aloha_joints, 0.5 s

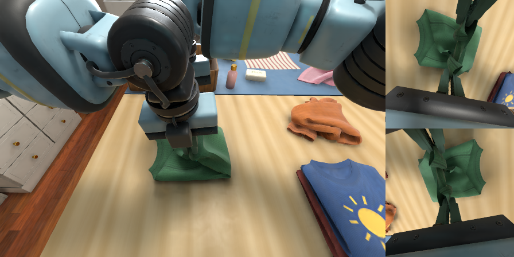R joints 141 1 -95 69 109 -102 -113, 529 11 913, -10 -16 -98, -1 99 -15, 5. L joints 134 21 -80 116 -83 90 -82, 415 10 911, 9 -14 -99, 2 -99 15, 7. Torso joints 276. Base. Camera 232 2 1174, 67 1 -75, 2 -100 0
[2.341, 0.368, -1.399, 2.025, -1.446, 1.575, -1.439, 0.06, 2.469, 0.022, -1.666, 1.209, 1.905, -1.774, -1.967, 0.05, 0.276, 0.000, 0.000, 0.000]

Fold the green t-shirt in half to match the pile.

[2.291, 0.512, -1.429, 2.135, -1.488, 1.537, -1.481, 0.06, 2.417, -0.107, -1.678, 1.088, 1.866, -1.750, -1.964, 0.00, 0.279, 0.000, 0.000, 0.000]
